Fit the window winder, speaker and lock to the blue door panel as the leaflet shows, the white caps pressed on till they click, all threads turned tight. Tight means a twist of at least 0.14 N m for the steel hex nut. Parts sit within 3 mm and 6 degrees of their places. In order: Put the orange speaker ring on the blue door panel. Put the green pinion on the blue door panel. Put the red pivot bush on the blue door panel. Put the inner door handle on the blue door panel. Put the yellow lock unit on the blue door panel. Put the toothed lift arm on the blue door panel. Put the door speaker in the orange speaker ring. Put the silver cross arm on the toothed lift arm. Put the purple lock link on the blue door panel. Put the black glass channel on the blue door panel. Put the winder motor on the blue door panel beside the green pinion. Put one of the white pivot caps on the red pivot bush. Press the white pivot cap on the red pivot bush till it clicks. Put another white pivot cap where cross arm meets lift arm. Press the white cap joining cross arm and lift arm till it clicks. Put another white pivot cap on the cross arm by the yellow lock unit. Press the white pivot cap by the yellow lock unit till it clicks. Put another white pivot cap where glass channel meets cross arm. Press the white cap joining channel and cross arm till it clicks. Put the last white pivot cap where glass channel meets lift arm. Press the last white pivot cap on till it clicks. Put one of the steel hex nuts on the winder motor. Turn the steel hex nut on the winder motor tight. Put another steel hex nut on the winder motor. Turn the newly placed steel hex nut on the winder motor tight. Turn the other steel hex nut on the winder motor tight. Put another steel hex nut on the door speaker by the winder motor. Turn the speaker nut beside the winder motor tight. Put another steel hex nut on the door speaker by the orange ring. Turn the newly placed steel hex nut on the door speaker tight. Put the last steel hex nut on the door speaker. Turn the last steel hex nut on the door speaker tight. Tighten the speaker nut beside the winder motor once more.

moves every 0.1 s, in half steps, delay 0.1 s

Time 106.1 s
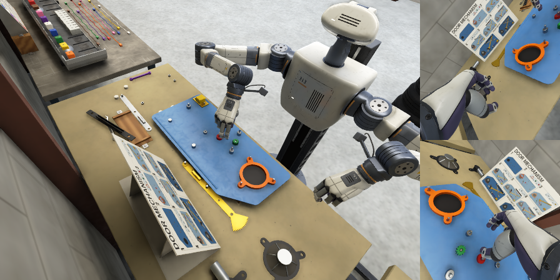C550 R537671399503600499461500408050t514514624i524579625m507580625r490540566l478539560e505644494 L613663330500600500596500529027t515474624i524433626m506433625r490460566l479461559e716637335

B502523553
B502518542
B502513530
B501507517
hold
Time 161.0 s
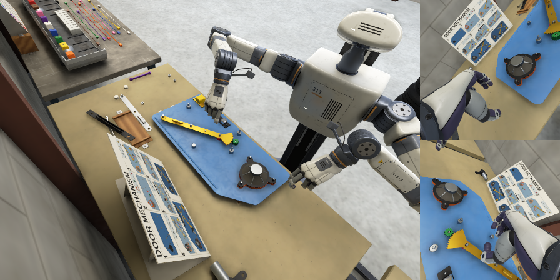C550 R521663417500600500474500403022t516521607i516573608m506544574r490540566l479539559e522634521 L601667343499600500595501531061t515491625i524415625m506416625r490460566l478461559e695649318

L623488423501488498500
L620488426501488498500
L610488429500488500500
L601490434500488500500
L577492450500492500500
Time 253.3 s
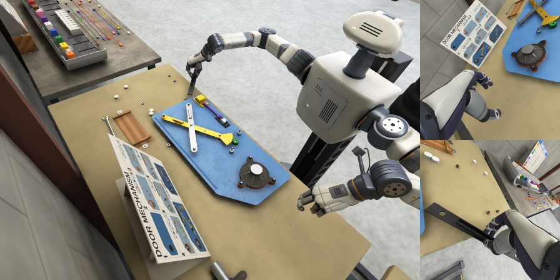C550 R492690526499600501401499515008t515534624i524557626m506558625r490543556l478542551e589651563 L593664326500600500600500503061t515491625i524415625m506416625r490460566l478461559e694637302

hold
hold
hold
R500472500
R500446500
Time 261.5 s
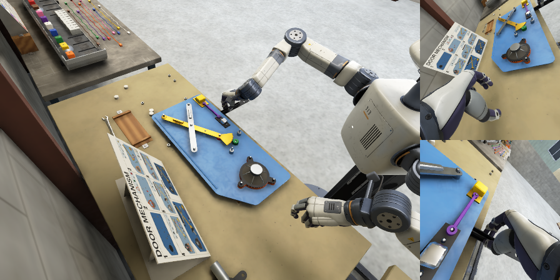C550 R534699468499600504442496581009t515534624i524557625m506558625r490543556l478542551e605626504 L587664316500600500592500461061t515491625i524415625m506416625r490460566l478461559e670637253

R485498486500496500500
R498496492501494502500
R503498495501492502500
R505498496500490500500
R503498497500490500500t504522491i497487494
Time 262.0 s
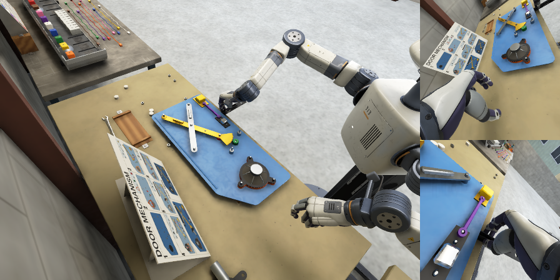C550 R533699466498600504438496578009t515534624i524557625m506558625r490543556l478542551e604626503 L587664316500600500592500461061t515491625i524415625m506416625r490460566l478461559e670637253

R504496499500492500500
R506496498500492500500
R505496496500492500500
R505498496500492500500
R505498496500492500500
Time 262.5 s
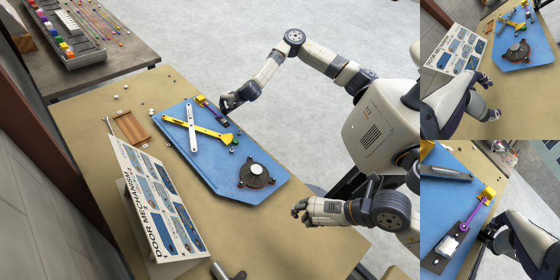C550 R535699466498600504432496573008t515534624i525557625m506558625r490543556l478542551e605626505 L587664316500600500592500461061t515491625i524415625m506416625r490460566l478461559e670637253

R505498496500492500500
R505496496500492500500
R503496497500492500500
R503498497500492500500
R505498496498492501500
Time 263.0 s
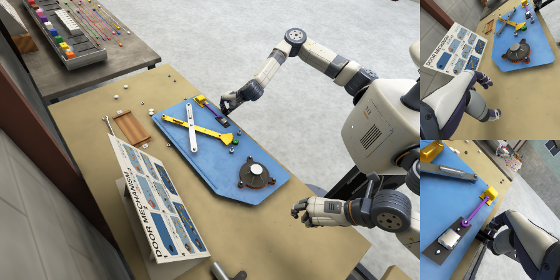C550 R535699465498600504427496568008t515534624i525557625m506558625r490543556l478542551e606626506 L587664316500600500592500461061t515491625i524415625m506416625r490460566l478461559e670637253

R505498496500492500500e506492505
R505498496500492500500
R505498496500492500500
R505498496500492500500
R503496497500492500500
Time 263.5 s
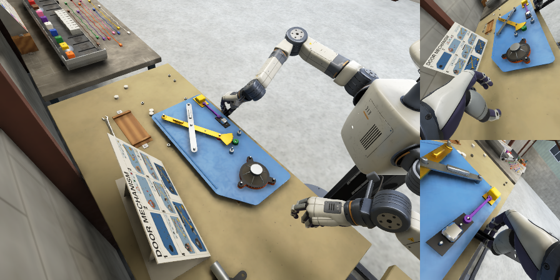C550 R537699464498600504423496563008t515534624i525557625m506558625r490543556l478542551e608626508 L587664316500600500592500461061t515491625i524415625m506416625r490460566l478461559e670637253

R504498499500492500500
R506498498500490500500
R505498496500490500500
R505496494500492500500
R505496496500492500500
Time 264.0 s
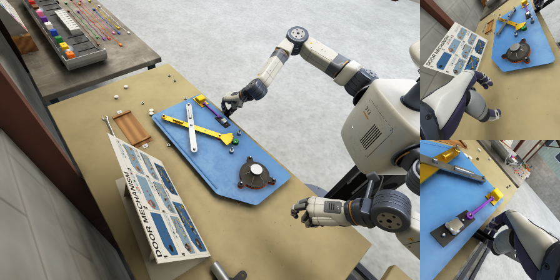C550 R537699463498600504418496557008t515534624i525557625m506558625r490543556l478542551e609626509 L587664316500600500592500461061t515491625i524415625m506416625r490460566l478461559e670637253

R505496496500492500500
R504498499500492500500
R503498497500492500500
R503498497500492500500
R503498497
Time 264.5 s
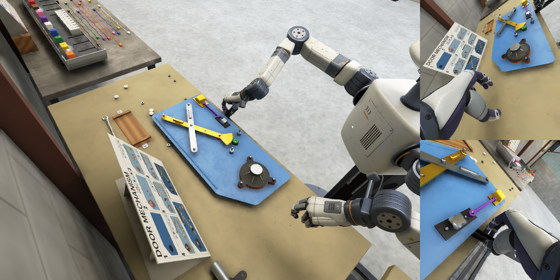C550 R538699463497600504414496552008t515534624i525557625m506558625r490543556l478542551e611626511 L587664316500600500592500461061t515491625i524415625m506416625r490460566l478461559e670637253

hold
hold
hold
R502498499500496500500
R503496497500494500500
R505496496500492500500
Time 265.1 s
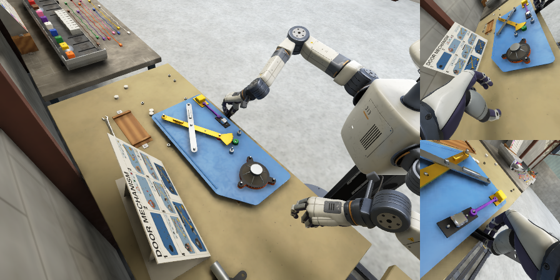C550 R539699462497600504413496549008t515534624i525557625m506558625r490543556l478542551e611626511 L587664316500600500592500461061t515491625i524415625m506416625r490460566l478461559e670637253

R505496496500492500500
R505498496500492500500
R505498496500492500500
R505498496498492501500
R505498496498492501500
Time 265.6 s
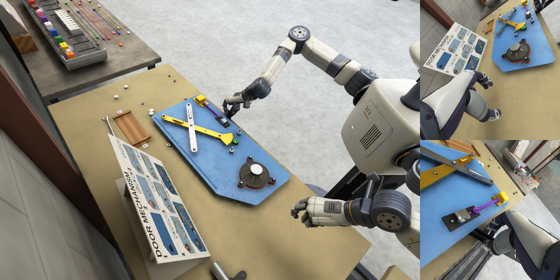C550 R540699461497600503410496542008t515534624i525557625m506558625r490543556l478542551e613626513 L587664316500600500592500461061t515491625i524415625m506416625r490460566l478461559e670637253

R503498497500492500500
R503498497500492500500
R505498496500490500500
R505496496500490500500e505492503
R506496498500492500500
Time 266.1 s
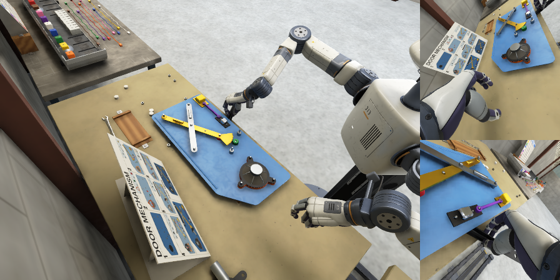C550 R541699461497600503407496536008t515534624i525557625m506558625r490543556l478542551e614626514 L587664316500600500592500461061t515491625i524415625m506416625r490460566l478461559e670637253

R505498496500492500500
R505500496500492500500
R503498497500492500500
R503498497500492500500
R505496496500492500500
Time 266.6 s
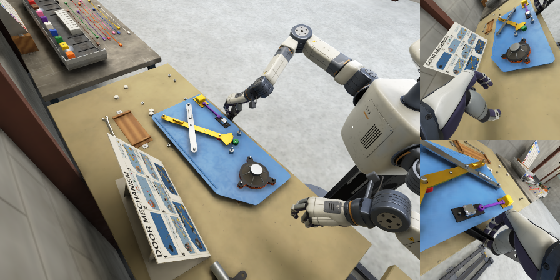C550 R542699460497600503405496530008t515534624i525557625m506558625r490543556l478542551e615626515 L587664316500600500592500461061t515491625i524415625m506416625r490460566l478461559e670637253

R505496496500492500500
R506496498500492500500
R505498496500492500500
R505498496500492500500
R503498497500492500500
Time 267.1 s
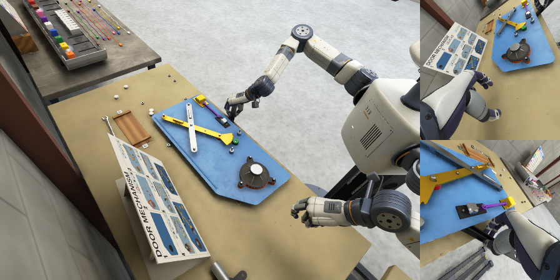C550 R543699459497600502403496522008t515534624i525557625m506558625r490543556l478542551e617626516 L587664316500600500592500461061t515491625i524415625m506416625r490460566l478461559e670637253

R503498497500492500500
R505498496500492500500
R505498496500490500500
R506498498500492500500
R505496496500492500500
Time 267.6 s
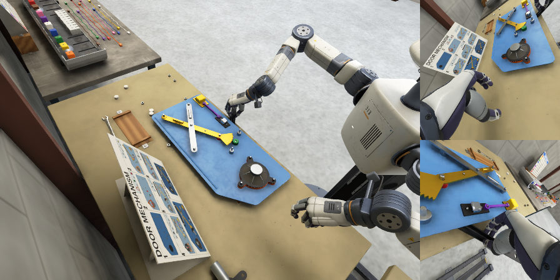C550 R544699459497600502401496516008t515534624i525557625m506558625r490543556l478542551e618626518 L587664316500600500592500461061t515491625i524415625m506416625r490460566l478461559e670637253

R505496496500492500500t503522492i497486495m499489494
R503496497500490500500
R503498497500492500500
R505498496500492500500
R505498496500492500500
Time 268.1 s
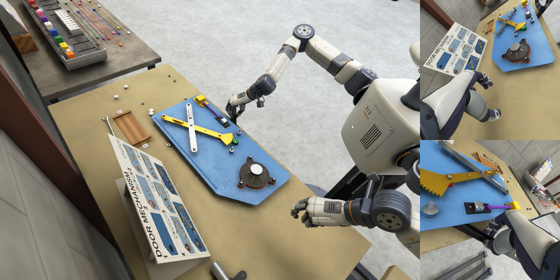C550 R545699458496600502400496509009t515533624i525556625m505557624r490543556l478542551e620626519 L587664316500600500592500461061t515491625i524415625m506416625r490460566l478461559e670637253

R505498496500492500500
R505498496500492500500
R505498496500492500500
R503498497500492500500
R503498497500492500500
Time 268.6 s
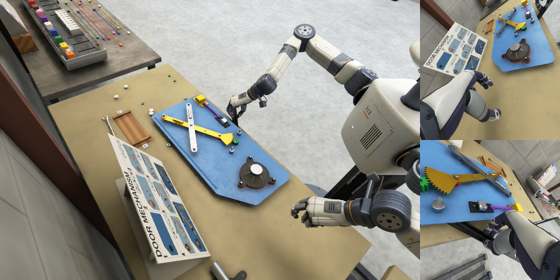C550 R546699457496600502400496502009t515533624i525556625m505557624r490543556l478542551e621627519 L587664316500600500592500461061t515491625i524415625m506416625r490460566l478461559e670637253

R505498496498492501500
R505498496500490500500
R505498496500492500500
R505496496500492500500t503523491m500491495
R505496496500492500500e505494503
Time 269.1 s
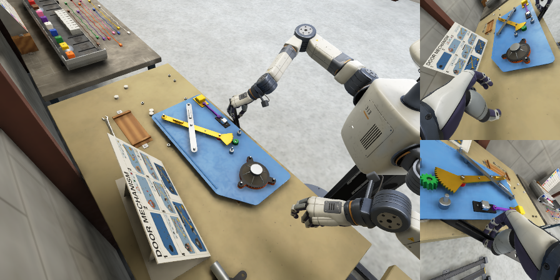C550 R547699456496600501400496494009t515533624i525556625m505558624r490543556l478542551e622627520 L587664316500600500592500461061t515491625i524415625m506416625r490460566l478461559e670637253

R503496497500492500500e505492503
R503498497500492500500e502496499
R505500496500492500500e505500503
R506498498500492500500e505500503
R506498498500492500500
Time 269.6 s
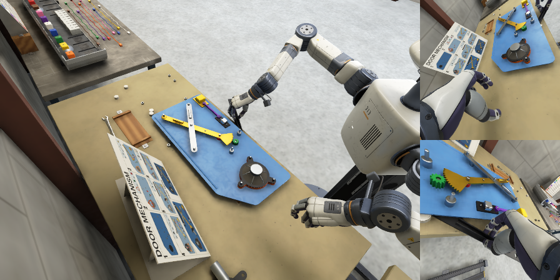C550 R548699455496600501401496487009t515533624i525556625m505558624r490543556l478542551e623626521 L587664316500600500592500461061t515491625i524415625m506416625r490460566l478461559e670637253

hold
R501498498
hold
hold
hold
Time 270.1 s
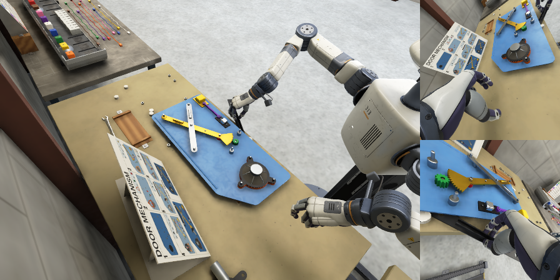C550 R548699455496600501401496486009t515533624i525556625m505558624r490543556l478542551e624626521 L587664316500600500592500461061t515491625i524415625m506416625r490460566l478461559e670637253

R502498499500496500500
R504498499500494500500
R504498499500492500500i496486494
R505496496500492500500
R505496496500492500500
R504498499500492500500
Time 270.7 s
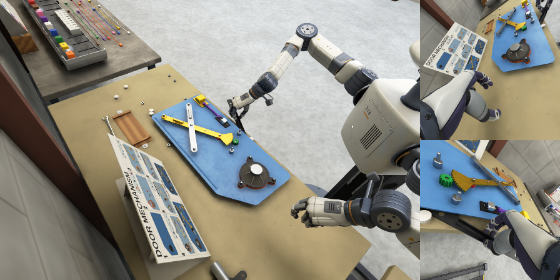C550 R549699455496600501402496480009t515533624i525556625m505558624r490543556l478542551e625626522 L587664316500600500592500461061t515491625i524415625m506416625r490460566l478461559e670637253

R497498511
R489498524
R486498538
R487498546
R488498550
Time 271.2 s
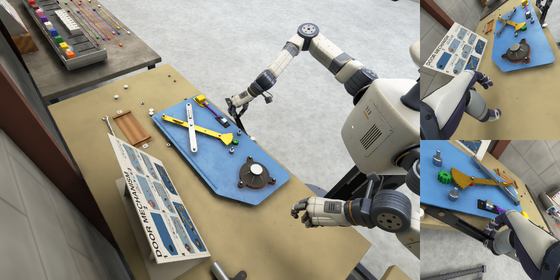C550 R547699461496600501403496478009t515533624i525556625m505558624r490543556l478542551e628627524 L587664316500600500592500461061t515491625i524415625m506416625r490460566l478461559e670637253

R488498550
R487498548
R489494545
R492480536
R496464522
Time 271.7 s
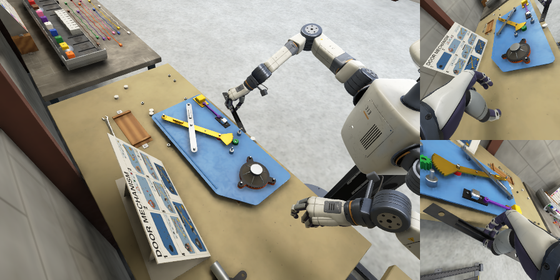C550 R544699472496600501403496478009t515533624i525556625m505558624r490543556l478542551e633629527 L587664316500600500592500461061t515491625i524415625m506416625r490460566l478461559e670637253

R498454509
R501456502
R499470498
R499486498
hold
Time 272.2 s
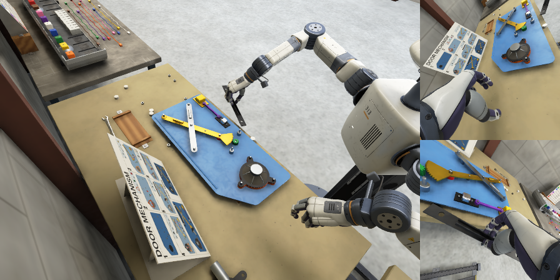C550 R544690473496600501403496478009t515533624i525556625m505558624r490543556l478542551e635627528 L587664316500600500592500461061t515491625i524415625m506416625r490460566l478461559e670637253

Rt504524491i496485493m500491496
hold
R502484499
R502460499
R500430500
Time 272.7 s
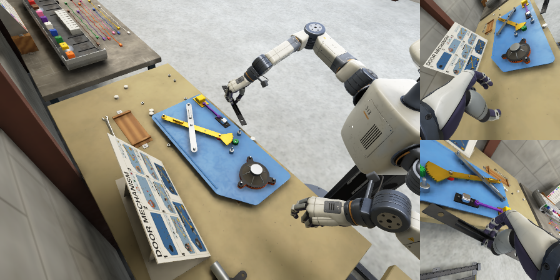C550 R544689473496600501403496478008t515533624i525556625m506558624r490543556l478542551e635627528 L587664316500600500592500461061t515491625i524415625m506416625r490460566l478461559e670637253

R500408500
R502408499
R502422499
R500450500
R500476500
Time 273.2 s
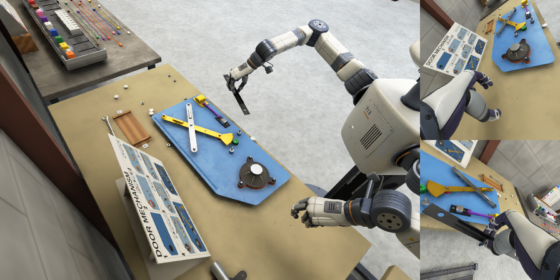C550 R544669473496600501403496478008t515533624i525556625m506558624r490543556l478542551e637623528 L587664316500600500592500461061t515491625i524415625m506416625r490460566l478461559e670637253

hold
hold
hold
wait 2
R500500500
hold
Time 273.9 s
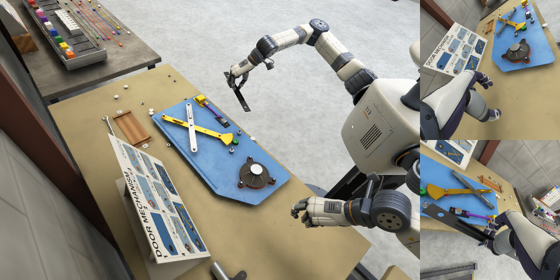C550 R544668473496600501403496478008t515533624i525556625m506558624r490543556l478542551e637623528 L587664316500600500592500461061t515491625i524415625m506416625r490460566l478461559e670637253

hold
hold
B500499501
B504494511
B511486528
B517477545
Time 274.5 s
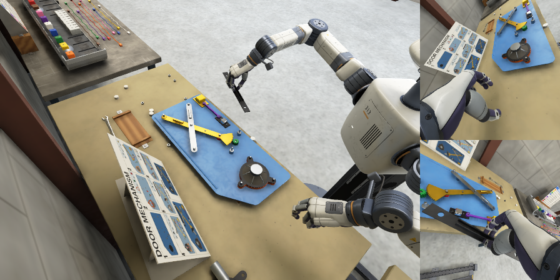C550 R540668470496600501404496474008t515533624i525556625m506558624r490543556l478542551e630623528 L589663314500600500594500465061t515491625i524415625m506416625r490460566l478461559e673637255

B519471554
B518470556
B515474549
B509483532
B503493513
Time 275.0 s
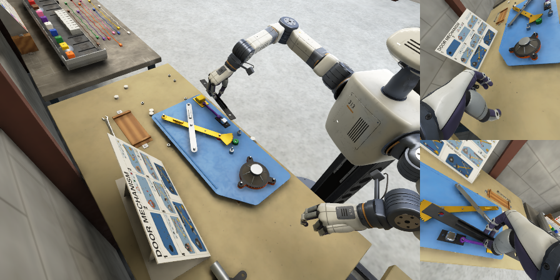C550 R518669456496600500410497457008t515533624i525556625m506558624r490543556l478542551e598623529 L594664311500600500598500482061t515491625i524415625m506416625r490460566l478461559e688637267

hold
hold
hold
hold
hold
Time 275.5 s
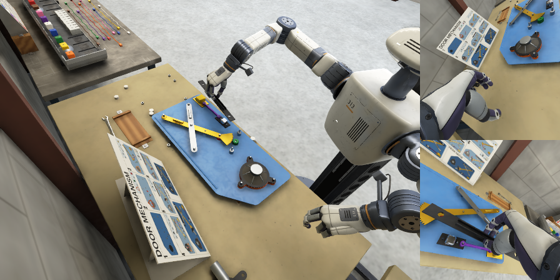C550 R518668456496600500410496457008t515533624i525556625m506558624r490543556l478542551e598623528 L595664311500600500598500482061t515491625i524415625m506416625r490460566l478461559e689637267

hold
hold
R485498484500498500500
R463500467500494500500
R440502445500490500500
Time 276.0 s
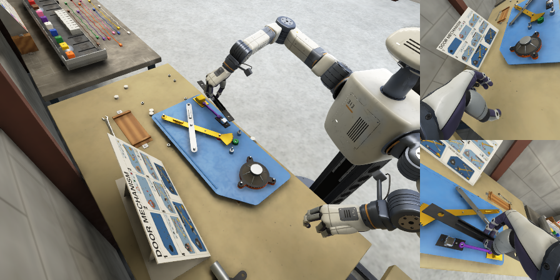C550 R514669452496600500411496455008t515533624i525556625m506558624r490543556l478542551e594622526 L595664311500600500598500482061t515491625i524415625m506416625r490460566l478461559e689637267

R423502433498488501500
R414502424498488499500e425484418
R412504422498488501500e427488409
R411502420498486501500e429496402
R414504422499486502500e431508398
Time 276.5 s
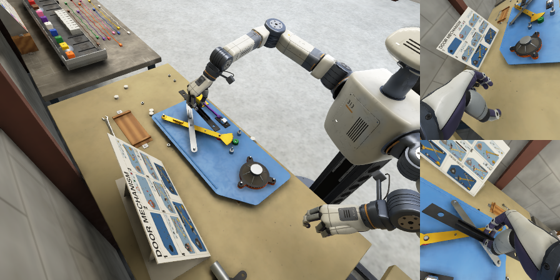C550 R495670435497600498416497446008t515533624i525556625m506558624r490543556l478542551e577619506 L595664311500600500598500482061t515491625i524415625m506416625r490460566l478461559e689637267

R417504427501488502500e442514398
R428508436501490502500e452518404
R449514455500492500500
R472522475
R487532491499498502500
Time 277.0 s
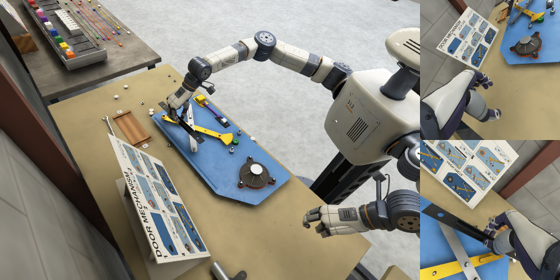C550 R480674421498600498420497440008t515533624i525556625m506558624r490543556l478542551e566624486 L595664310500600500598500482061t515491625i524415625m506416625r490460566l478461559e689637267

R495538497
R498540501
R500534500
R502520499
R502506501
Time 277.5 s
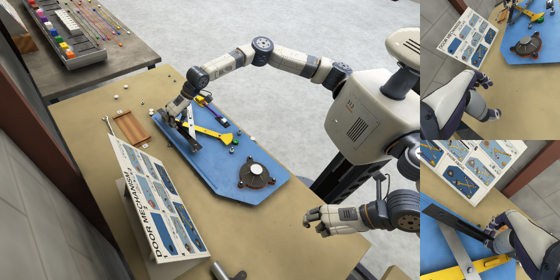C550 R479683421497600497421496439008t515533624i525556625m506558624r490543556l478542551e565628485 L595664311500600500598500482061t515491625i524415625m506416625r490460566l478461559e689637267

hold
hold
hold
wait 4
R499496498502502499500
Rt505524490i496485493
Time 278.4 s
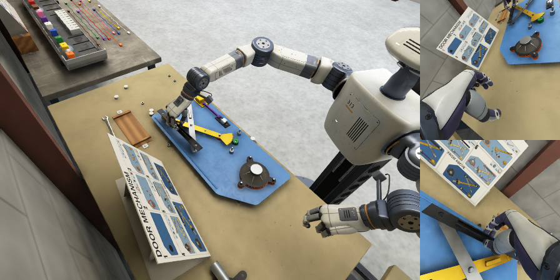C550 R479682421497600498420496440008t515533624i524556625m506558624r490543556l478542551e565628485 L595664311500600500598500482061t515491625i524415625m506416625r490460566l478461559e689637267

R499496498502504499500
R500498500502504499500
R500498500502504499500
hold
R499498498502504499500
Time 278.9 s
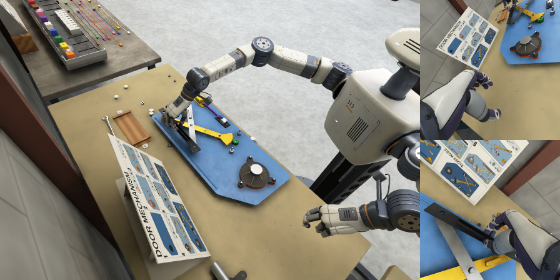C550 R479683421497600499419497442008t515534624i524556625m506558624r490543556l478542551e565628484 L595664311500600500598500482061t515491625i524415625m506416625r490460566l478461559e689637267

hold
R499498498502502499500
hold
hold
hold
R502500501500498500500
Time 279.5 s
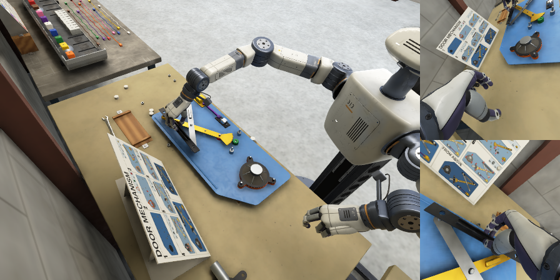C550 R478683421498600501418498443008t515534624i524556625m506558624r490543556l478542551e565627483 L595664311500600500598500482061t515491625i524415625m506416625r490460566l478461559e689637267

R502502501499496498500
R502502501499496498500
R501502502500496500500
hold
hold
